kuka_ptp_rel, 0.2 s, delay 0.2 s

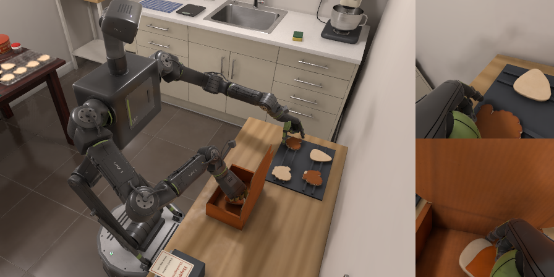R joints 63 22 -82 101 27 -83 103, 519 -11 33, 8 25 -96, 94 -34 -1, 44, tips 15 11 124, 15 96 127, 6 44 65, -10 42 58, -22 41 52. L joints 38 47 -33 80 29 -58 79, 630 406 37, 36 -30 -88, -64 -77 0, 62, tips 15 6 125, 15 -99 126, 6 -43 74, -10 -40 66, -22 -39 59. Torso joints 444. Base. Camera 724 -776 1012, -30 68 -66, 90 43 3

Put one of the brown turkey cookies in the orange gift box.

R: PTP_REL {A1 -0.08, A2 -0.04, A3 -0.04, A4 -0.14, A5 -0.08, A6 0.12, A7 0.00}
R: GRIP(46.3)
R: SET_thumb({thumb_x 0.0, thumb_y -4.6, thumb_z 0.0})
R: SET_index({index_x 0.6, index_y 4.1, index_z -0.2})
L: PTP_REL {A1 0.07, A2 -0.13, A3 -0.05, A4 -0.19, A5 -0.07, A6 0.08, A7 -0.03}
L: GRIP(51.1)
L: SET_thumb({thumb_x 0.1, thumb_y -3.4, thumb_z 0.2})
L: SET_index({index_x 0.1, index_y 3.1, index_z 0.1})
